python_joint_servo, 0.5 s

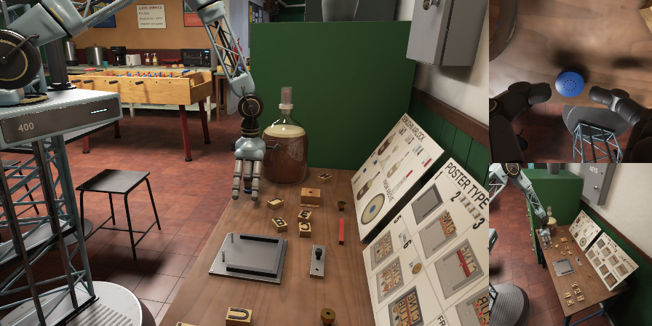R joints -55 54 -11 105 22 23 99, 495 463 27, 0 0 -100, 34 -94 1, 48, tips 0 -37 158, 30 125 157, 0 35 160, -30 125 157. Torso joints 577. Camera 983 -486 505, -44 82 -35, 88 47 0
arm.servo_j([-0.964, 0.948, -0.185, 1.833, 0.384, 0.397, 1.726])
arm.gripper.move(0.048)
arm.move_thumb(0.000, -0.037, 0.158)
arm.move_index(0.030, 0.125, 0.157)
arm.move_middle(0.000, 0.035, 0.160)
arm.move_ring(-0.030, 0.125, 0.157)
torso.move(0.577)

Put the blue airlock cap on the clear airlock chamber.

arm.servo_j([-0.953, 0.994, -0.170, 1.815, 0.394, 0.366, 1.717])
arm.move_index(0.030, 0.124, 0.157)
arm.move_ring(-0.030, 0.125, 0.156)
